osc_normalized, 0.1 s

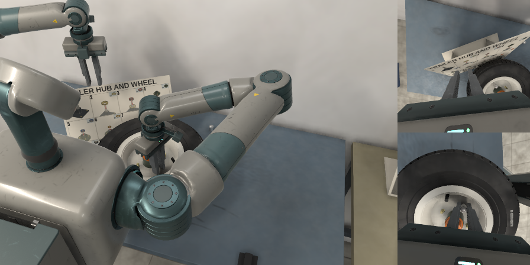R 380 -80 159, 0 0 -100, -94 34 0, 18. L 560 220 322, 0 0 -100, 34 -94 0, 27. Base. Camera -279 -412 1086, 67 20 -72, 29 -96 1

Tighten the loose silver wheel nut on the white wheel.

[-0.008, 0.008, 0.000, -0.001, 0.000, -0.321, 1.00, 0.000, 0.000, 0.000, 0.000, 0.000, 0.000, 0.58, 0.000, 0.000, 0.000]
